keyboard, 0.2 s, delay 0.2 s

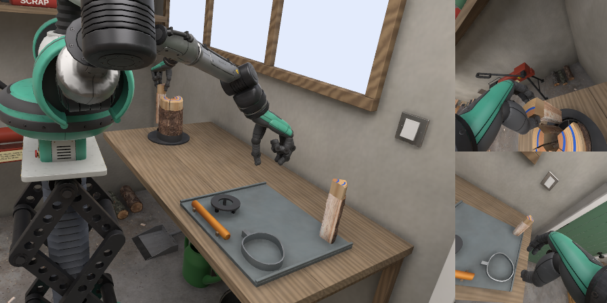R 137 346 818, 2 100 -1, 94 -1 33, 42, tips 15 18 125, 24 75 126, 7 75 125, -10 40 66, -21 39 60. L -262 409 1705, -1 100 -1, 76 0 -65, 28, tips 15 -24 124, 24 -67 125, 6 -67 125, -10 -43 56, -22 -41 51. Base. Camera 643, 4 38 92, 99 -11 0

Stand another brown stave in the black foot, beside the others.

R> x1 L> d1 s1 x15
